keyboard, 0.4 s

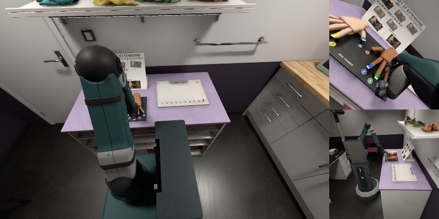R -212 710 522, -3 100 -1, -11 1 99, 17, tips 17 24 107, 17 69 108, 7 44 74. Base. Head -94 52. Camera 781, 0 78 62, 100 0 0

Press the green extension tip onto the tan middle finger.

> a3 f20 s16 k7 q3 l2
